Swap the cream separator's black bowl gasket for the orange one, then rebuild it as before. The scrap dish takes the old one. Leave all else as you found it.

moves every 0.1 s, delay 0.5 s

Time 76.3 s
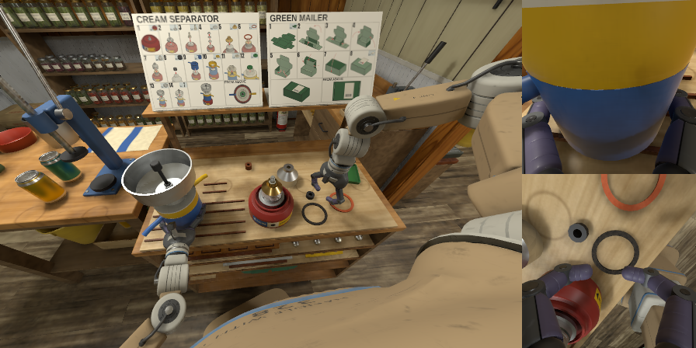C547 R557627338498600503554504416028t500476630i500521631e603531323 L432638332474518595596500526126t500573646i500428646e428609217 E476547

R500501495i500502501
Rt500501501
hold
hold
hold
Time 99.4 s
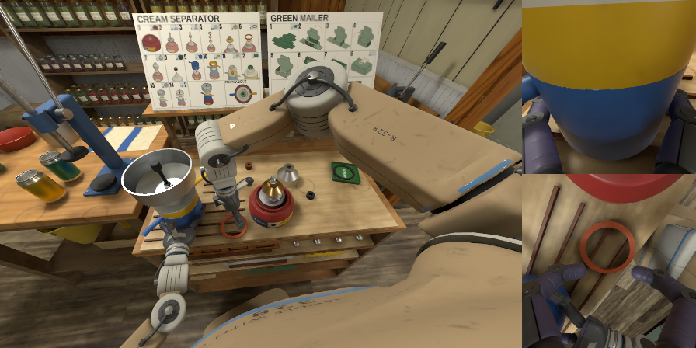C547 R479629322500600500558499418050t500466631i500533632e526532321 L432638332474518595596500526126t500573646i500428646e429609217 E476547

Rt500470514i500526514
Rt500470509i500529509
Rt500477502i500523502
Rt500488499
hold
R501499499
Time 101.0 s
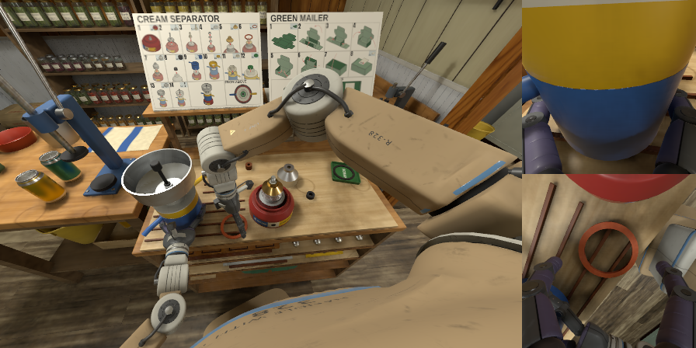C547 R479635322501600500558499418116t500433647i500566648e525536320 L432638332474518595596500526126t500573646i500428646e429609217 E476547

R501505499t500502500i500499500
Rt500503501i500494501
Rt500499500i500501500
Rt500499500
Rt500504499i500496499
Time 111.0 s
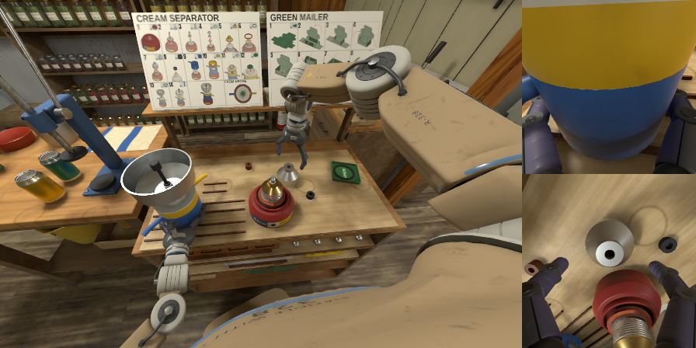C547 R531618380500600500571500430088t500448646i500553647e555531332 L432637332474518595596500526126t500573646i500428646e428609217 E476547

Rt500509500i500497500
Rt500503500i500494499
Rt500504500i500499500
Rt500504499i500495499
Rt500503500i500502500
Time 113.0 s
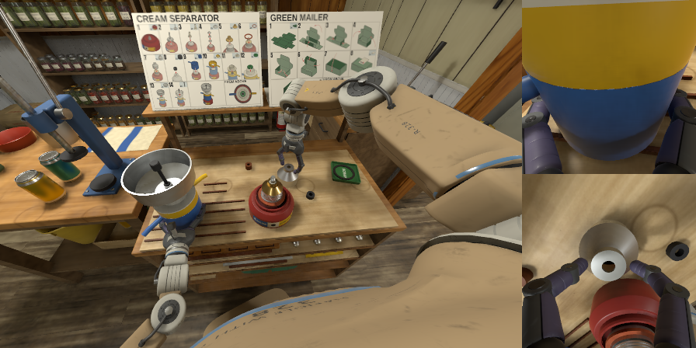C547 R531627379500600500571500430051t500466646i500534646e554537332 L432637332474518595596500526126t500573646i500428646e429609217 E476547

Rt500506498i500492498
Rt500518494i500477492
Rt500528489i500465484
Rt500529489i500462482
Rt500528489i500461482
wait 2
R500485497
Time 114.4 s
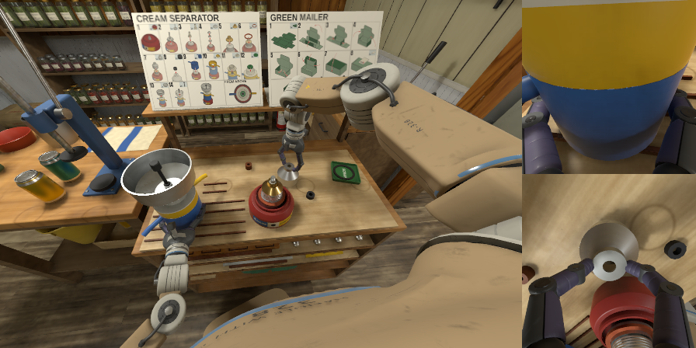C547 R531621379500600500571500430035t500474645i500526646e556533332 L432637332474518595596500526126t500573646i500428646e428609216 E476547

R487452472e497462486
R486453471e495463484
R484454468e494464482
R481466462e494473484
R478480457e494479486
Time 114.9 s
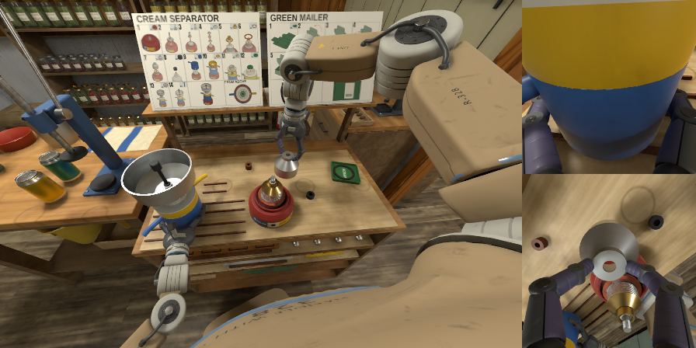C547 R524595366500600501571501430035t500474645i500526646e562514329 L432638332474518595596500526126t500573646i500428646e429609217 E476547

R480501461e494492495
R484518469e494506504
R491527482e495514509
R497524493
R500513498 Lt500452504i500567499
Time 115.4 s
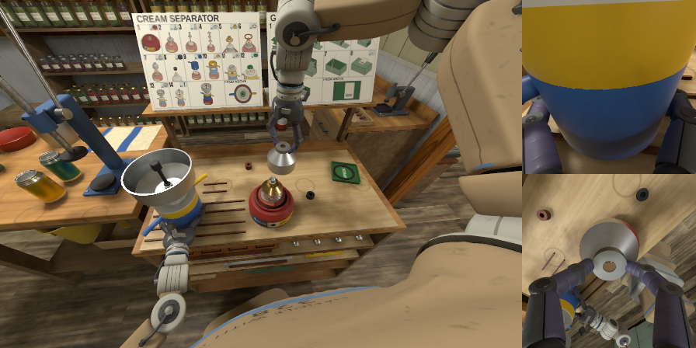C547 R516578350500600501571501430035t500474645i500526646e562497321 L432637332474518595596500526126t500573646i500428646e428609217 E476547

hold
hold
hold
hold
hold
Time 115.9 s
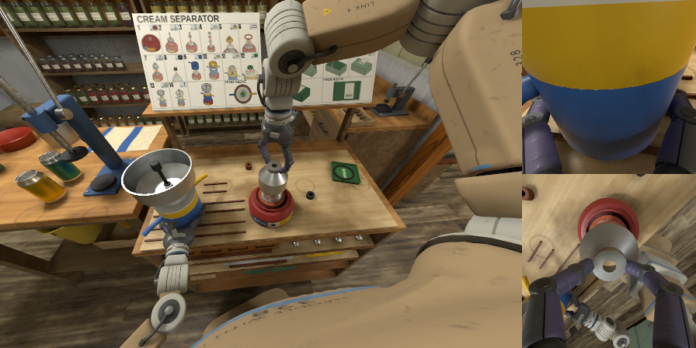C547 R512589342500600500571500430035t500474645i500526646e560502323 L432638332474518595596500526126t500573646i500428646e429609217 E476547

R500499500
hold
hold
hold
R499506499
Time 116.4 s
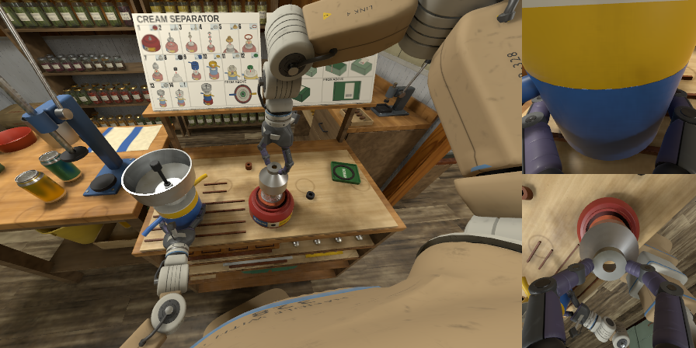C547 R512589342500600500571500430035t500474645i500526646e561502323 L432638332474518595596500526126t500573646i500428646e429609217 E476547

R499513499
R500516499
R500513499
R500512499
R500511499
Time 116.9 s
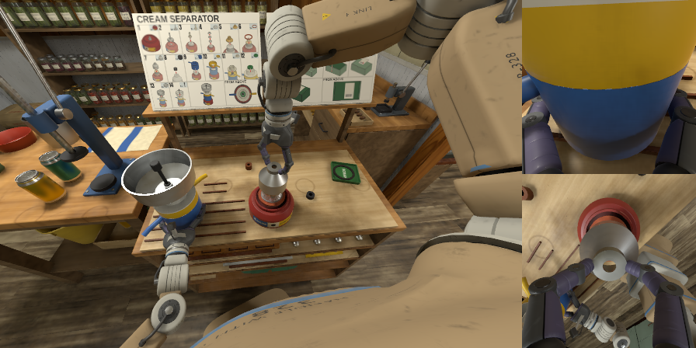C547 R511592343500600500571500430035t500474645i500526646e560502324 L432638332474518595596500526126t500573646i500428646e429609217 E476547

R500511498
R500509498500499500500
R500507498500492500500
R500504499501484500500
R500502499501481500500
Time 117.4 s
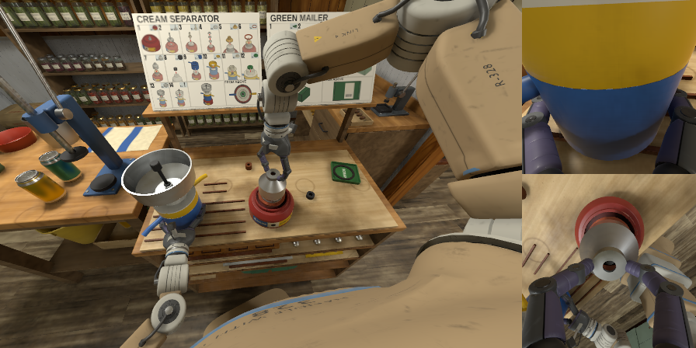C547 R511599343500600500571500430035t500474645i500526646e559507326 L432638332474518595596500526126t500573646i500428646e429609217 E476547

R500501499500480500500
R500501498500480500500
R500501498500480500500
R501502498500480500500
R501502499500480500500e499505502
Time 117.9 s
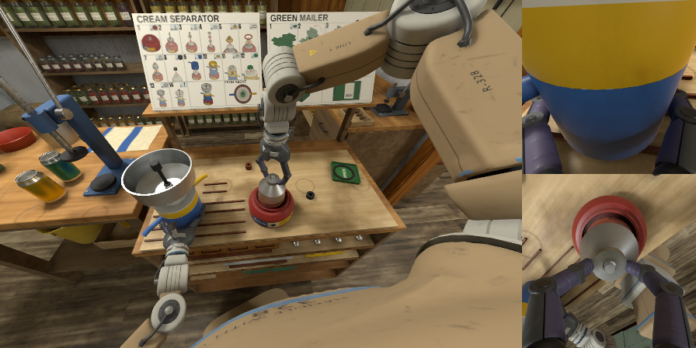C547 R511603343500600501583500444035t500474645i500526646e558509327 L432638332474518595596500526126t500573646i500428646e429609217 E476547

R500502499500480500500
R500503499500480500500
R501503498500480500500
R501502498500481500500
R501501498500486500500
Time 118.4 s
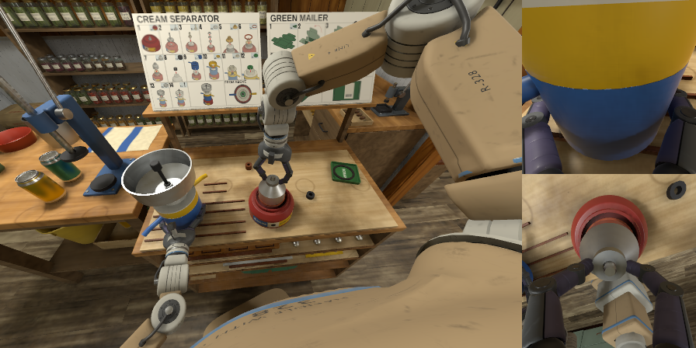C547 R511604343500600500597500478035t500474645i500526646e558509327 L432638332474518595596500526126t500573646i500428646e429609217 E476547

R501500499500492500500
Ri500460481
hold
hold
R500500498t500514496i500478493
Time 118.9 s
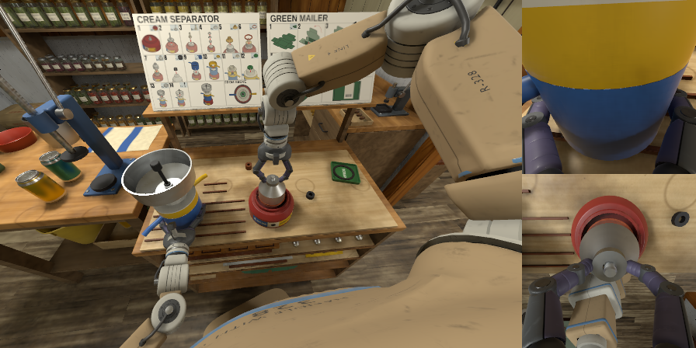C547 R511604343500600501599500510035t500474645i500526646e558508327 L432638332474518595596500526126t500573646i500428646e429609217 E476547

R500499498t500501500i500499500
R501498498t500498500i500502500
R501495498t500496500i500503500
R500485498t500495500i500504500
R503476499t500495500i500504500
R516474504
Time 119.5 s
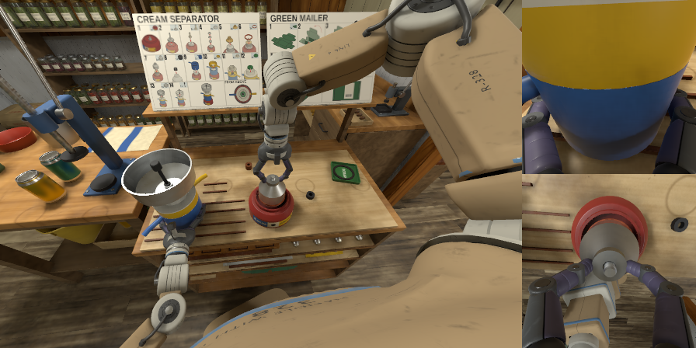C547 R511604343500600501599500513037t500474646i500527646e558508327 L432638332474518595596500526126t500573646i500428646e429609217 E476547

R532479509e528495498
R544495513e536505502
R549514514e536515505
R545532513e532527509
R536543510e525537511
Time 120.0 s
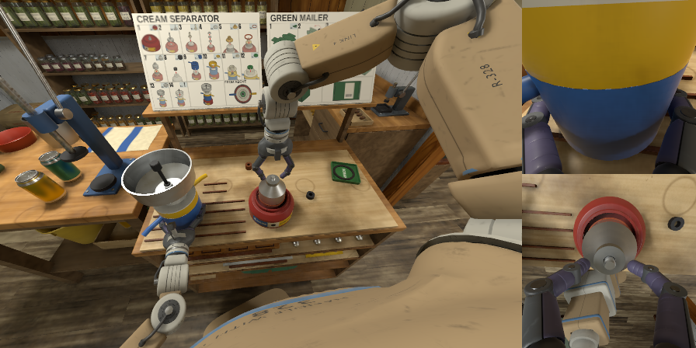C547 R513598343500600501599500513048t500467646i500532646e562504325 L432638332474518595596500526126t500573646i500428646e429609217 E476547

R533549510e521541510
R531548509e519538506
R530547508e516538504
R528543508e513535502
R523534506501501500500e511529500
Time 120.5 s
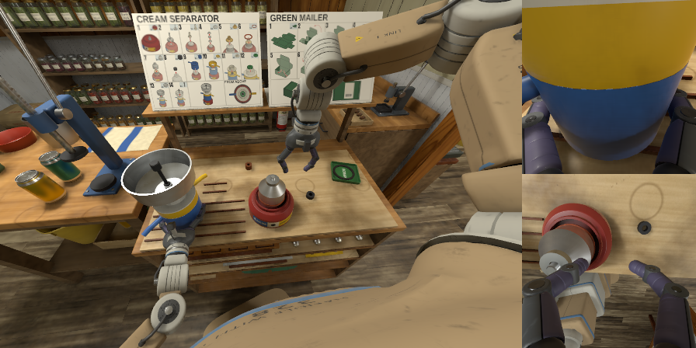C547 R534604350500600500599500513049t500466646i500533646e580514328 L432638332474518595596500526126t500573646i500428646e428609217 E476547

R515522503e506520499
R507510501
R502502500
hold
hold
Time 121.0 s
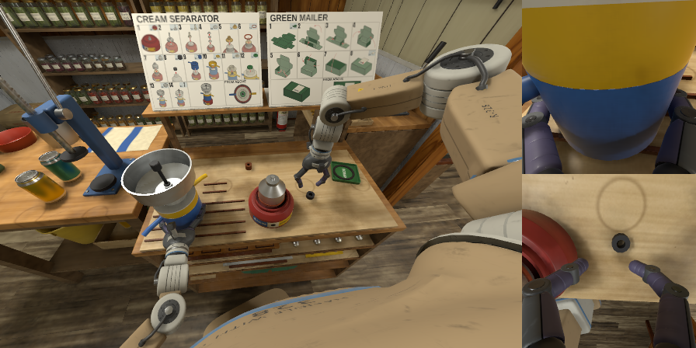C547 R550629355500600500599500512049t500466646i500533646e589532329 L432638332474518595596500526126t500573646i500428646e428609217 E476547

hold
hold
R499498498
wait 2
R499498499
hold
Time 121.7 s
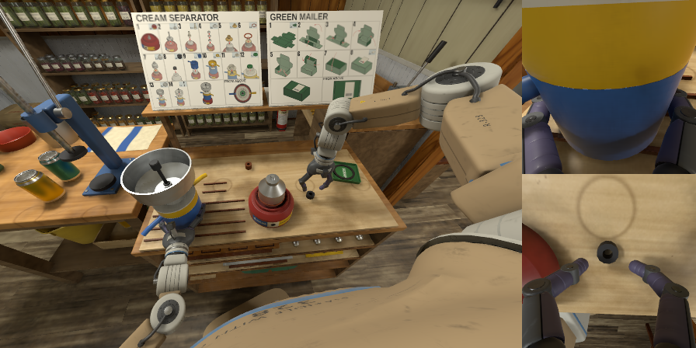C547 R553633356500600501599500512049t500466646i500533646e590533329 L432637332474518595596500526126t500573646i500428646e428609217 E476547

hold
R499509499t500502500i500496500
R499520499t500511498i500483496
R499523498t500504500i500494500
R500518498500500500500t500514497i500481495
R500510499t500497501i500507502
R499502499i500509502
Rt500493502i500511503
Rt500497501i500505501
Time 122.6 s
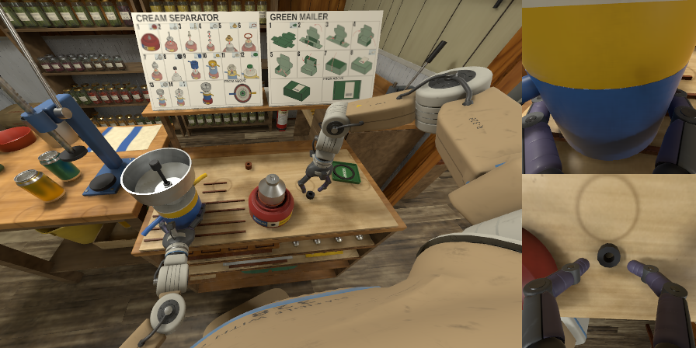C547 R553639357500600500599500512034t500473645i500524645e588537330 L432637332474518595596500526126t500573646i500428646e428609217 E476547

Rt500504500i500495500
hold
Rt500505500
Rt500505500i500494500
Rt500505500i500495500
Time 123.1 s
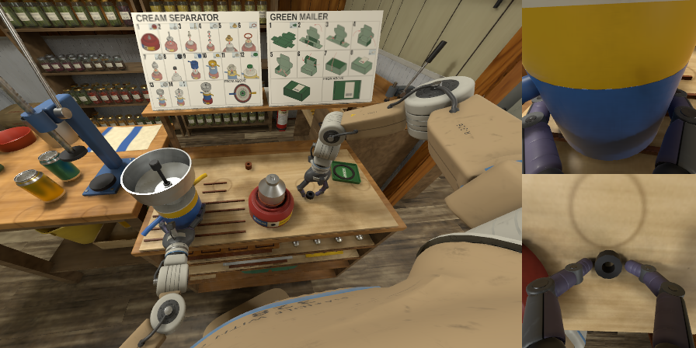C547 R553643356500600500599500512045t500469646i500531647e587539330 L432637332474518595596500526126t500573646i500428646e428609217 E476547

Rt500505500i500495500
Rt500503499i500494498
Rt500508497i500486495
Rt500514495i500479492
Rt500515495i500479492
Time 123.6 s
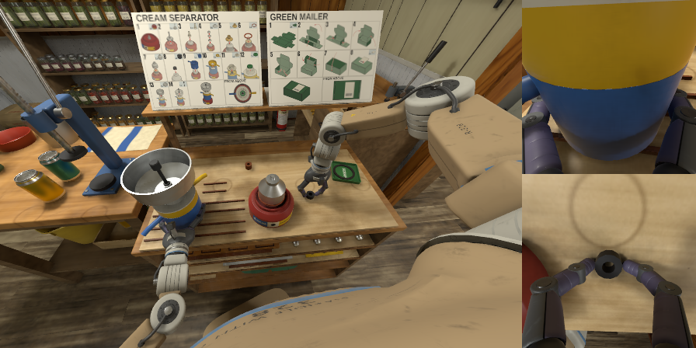C547 R553643356500600500599500512031t500476646i500523647e587539330 L432637332474518595596500526126t500573646i500428646e428609217 E476547

Rt500515495i500479492
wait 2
R500487498500498500500
R498474498500494500500
R488461495500487500500
R477453491500479500500
R470448489500472499500
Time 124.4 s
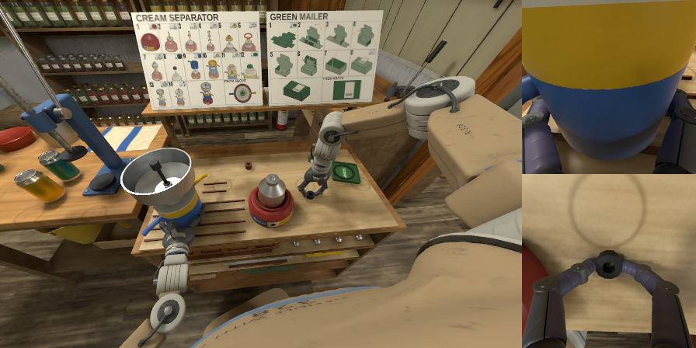C547 R553643356500600500599500512027t500478646i500521646e587539330 L432637332474518595596500526126t500573646i500428646e428609217 E476547

R468448488500469499500
R468448488500467499500
R468448488499466500500e476465497
R466449487499466500500
R464453487500468500500e468463492
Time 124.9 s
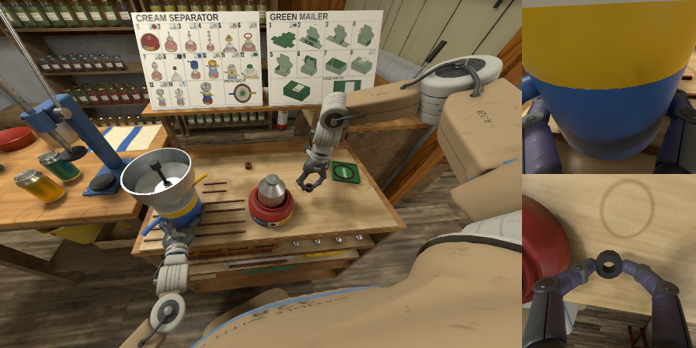C547 R543621353500600501589500545027t500478646i500522646e586528330 L432637332474518595596500526126t500573646i500428646e428609217 E476547

R459466485500471499500e462470492
R456480484499475499500
R462493486499481500500
R474501490500488501500
R488502495500495501500
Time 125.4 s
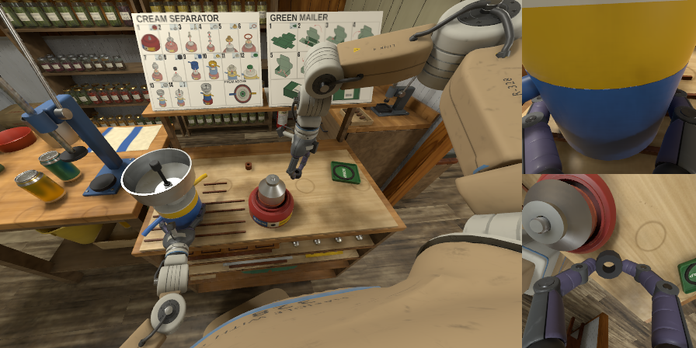C547 R528598348500600501553499585027t500478646i500521646e575510327 L432637332474518595596500526126t500573646i500428646e428609217 E476547

hold
hold
R500499498500500500500
hold
R500498499500499500500
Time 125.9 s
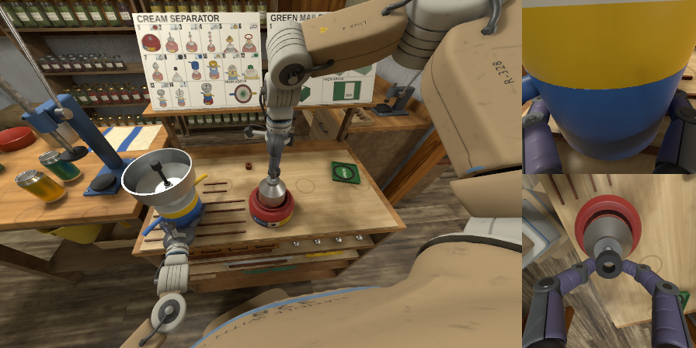C547 R512594343500600500525500597027t500478646i500522646e560506326 L432638332474518595596500526126t500573646i500428646e429609217 E476547

R501499499500496500500
R501501499500492500500
R500503498500488500500
R500503498500487500500
R500503499501490500500
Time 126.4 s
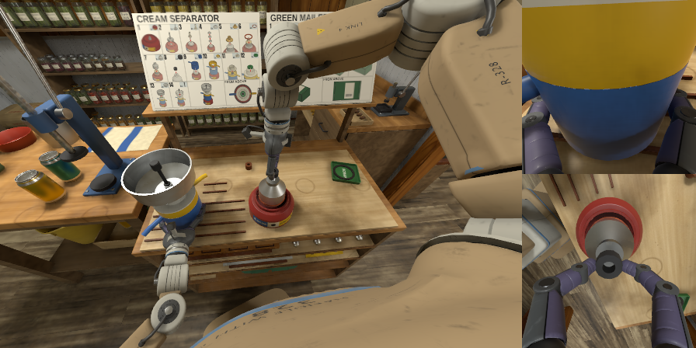C547 R511594343500600500524500597027t500478646i500522646e560506326 L432638332474518595596500526126t500573646i500428646e429609217 E476547

R500504499501494500500
R500505498
R500506499
hold
hold
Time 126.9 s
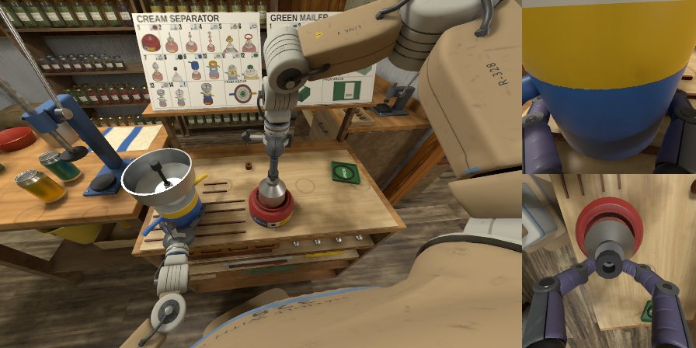C547 R512596343500600500507500600027t500478646i500522646e560506326 L432638332474518595596500526126t500573646i500428646e429609217 E476547

R500499498
hold
R500499499500502500500
R500499499500512500500
R500499499500524500500
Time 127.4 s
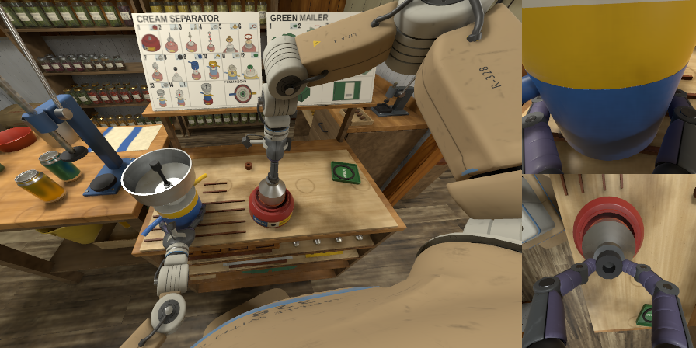C547 R511599343500600501504499600027t500478646i500522646e559507326 L432638332474518595596500526126t500573646i500428646e428609217 E476547

R500499499500540500500
R501499499500553500500
R500499499500560500500
R500499499501561500500e499502501
R500499498501561500500
R501499498500559500500e499498499
R501499499500560501500
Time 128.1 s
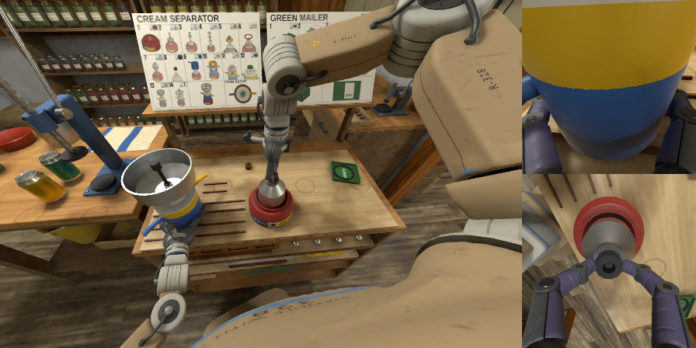C547 R512599343500600500556500583027t500478646i500522646e560510328 L432638332474518595596500526126t500573646i500428646e429609217 E476547

R500499499501560500500e498501500
R500499498500560500500e497498499
R500499498500561500500
R501499498500560500500e498500500
R501499498500561500500
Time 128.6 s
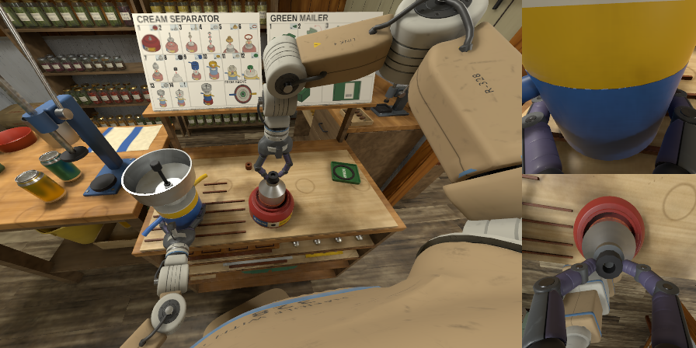C547 R512599343500600500599500488027t500478646i500522646e561511328 L432638332474518595596500526126t500573646i500428646e429609217 E476547

R500499498500560500500e497499499
R500499498500560500500
R500499498500560500500e498500500
R501499498500562500500e498500500
R500499498500560500500e498500500
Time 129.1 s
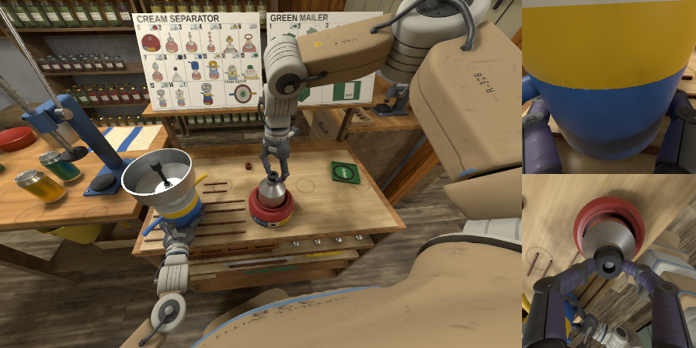C547 R512599343500600500545500410027t500478646i500522646e561511328 L432638332474518595596500526126t500573646i500428646e429609217 E476547

R500499498500560500500e498501500
R500499498500560500500
R500499498500562500500e498501500
R500499499500562501500
R500499498500561501500e498499500
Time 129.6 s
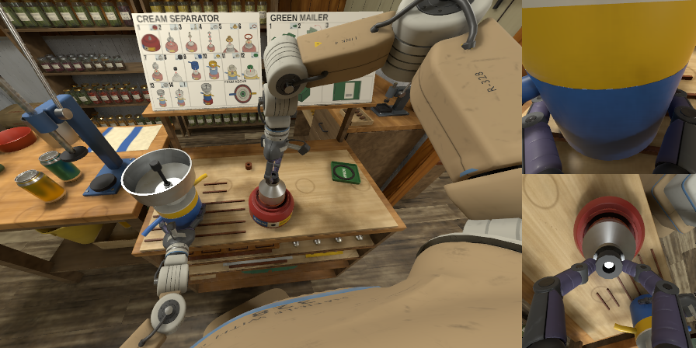C547 R512599342500600500441500420027t500478646i500521646e561510328 L432637332474518595596500526126t500573646i500428646e429609217 E476547

R500499498500561500500
R499499499500560500500e497503501
R500499499500560500500e498502500
R500499499501557500500
R500499498501536500500e498502501
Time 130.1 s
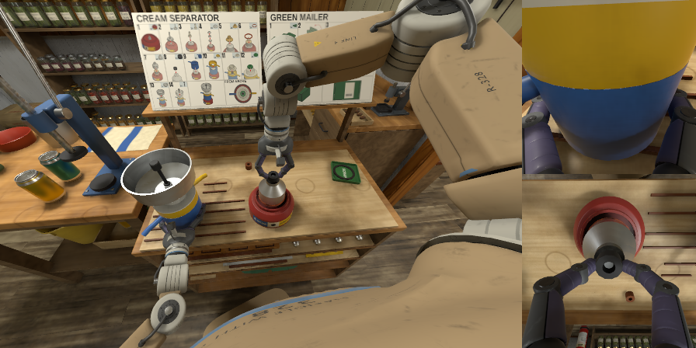C547 R512599342500600500401500516027t500478646i500522646e561511328 L432637332474518595596500526126t500573646i500428646e429609217 E476547

R500499499500514500500
hold
hold
Rt500511496i500484495
R500499498500498500500t500504499i500494499
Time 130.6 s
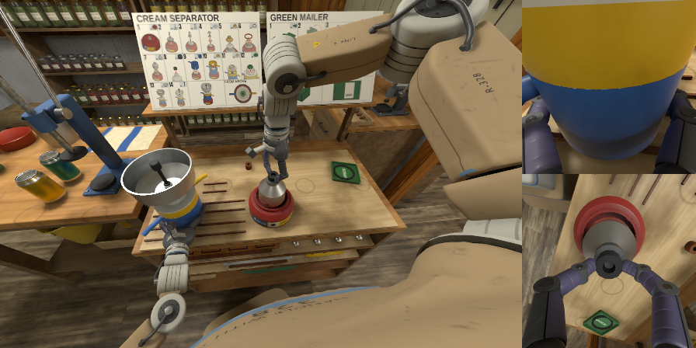C547 R512599342500600500464500593027t500478646i500522646e560512328 L432637332474518595596500526126t500573646i500428646e428609217 E476547

R500499498500494500500t500499500i500501500
R500499498500487500500t500497500i500503500 Lt500453504i500568498
R500499499500468500500t500495500i500504500
R500499499500450500500t500495500i500505500e497492496
R500498499500440500500t500497500i500503500
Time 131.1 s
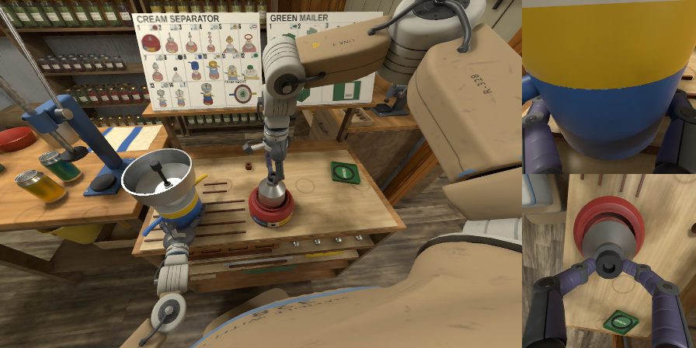C547 R512599342500600500467500595028t500478646i500522647e560512328 L432638332474518595596500526126t500573646i500428646e429609217 E476547

R500498498500438500500
R500498498500438500500
R501499498500438500500e496490495
R501498499500438500500e497494497
R500498499500438500500
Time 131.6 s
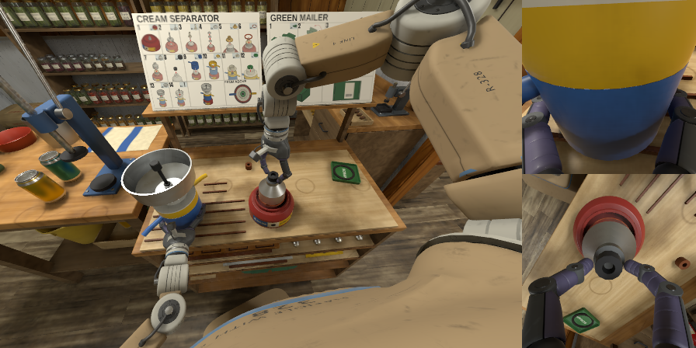C547 R512599343501600500417500556039t500472646i500528647e560509327 L432637332474518595596500526126t500573646i500428646e429609217 E476547

R500499499500438500500e498502501
R500499499500439500500
R500499499500438500500e498502501
R500498498500438500500
R500498498500439500500e499502501
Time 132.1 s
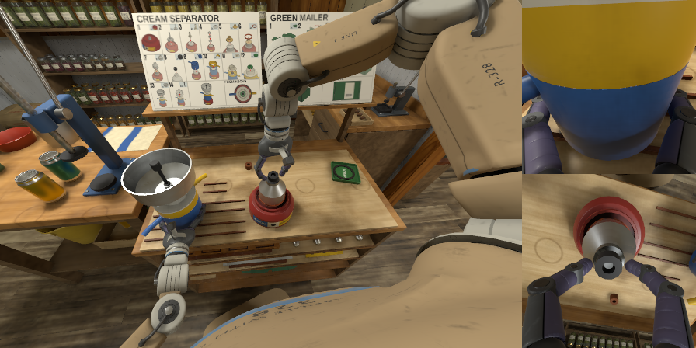C547 R512599343500600500419500441040t500471646i500528647e559505325 L432637332474518595596500526126t500573646i500428646e429609217 E476547

R500498499501438500500
R501499499500438500500e498503501
R501499499500438499500
R500499498500439500500e498502501
R499498498500438500500
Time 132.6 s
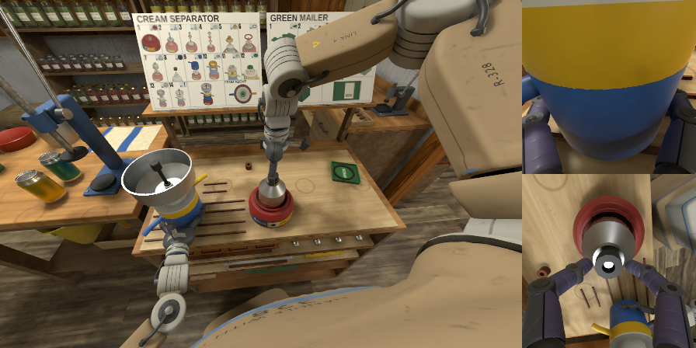C547 R511599342500600500517500402040t500471646i500528647e559505325 L432638332474518595596500526126t500573646i500428646e429609217 E476547

R500499498500438500500e499503501
R500498499501438500500
R501499499500439500500e500502501
R500498499500439500500
R500499498500439500500e499502501
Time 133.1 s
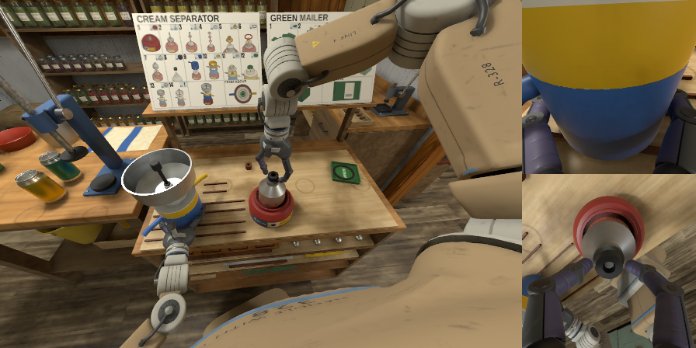C547 R512600342500600500592500462040t500471646i500528647e558505325 L432638332474518595596500526126t500573646i500428646e429609217 E476547

R500498498500439500500
R501499499500438500500
R500499499500442500500
R500499498500463500500
R500498499
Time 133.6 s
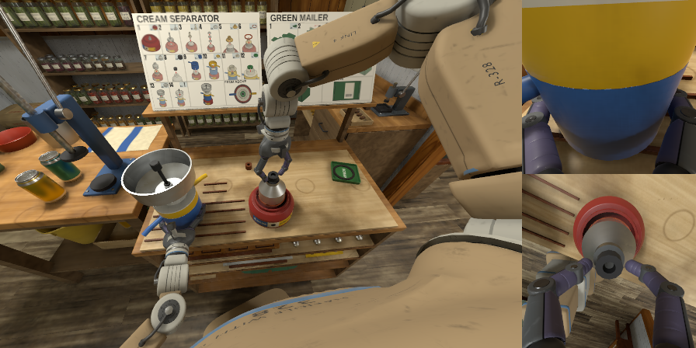C547 R512599343500600500575500566040t500471646i500528647e559505325 L432638332474518595596500526126t500573646i500428646e429609217 E476547

R500498499500498500500
hold
Rt500505500i500494500
R501499499500501500500
R501499499500503500500t500505500i500494500
